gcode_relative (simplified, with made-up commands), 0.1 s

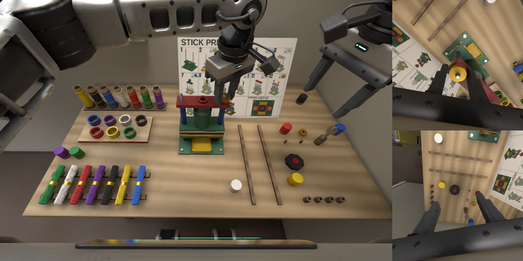R 351 -260 310, 0 0 -100, 94 34 0, 70. L 442 -79 228, 0 0 -100, -55 83 0, 37. Base. Head 0 55. Camera 112 0 536, 57 0 -82, 0 -100 0

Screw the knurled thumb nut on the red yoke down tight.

T2 G91 G1 X0.0 Y0.0 Z0.0 A0.0 B0.0 C8.1 S17.9
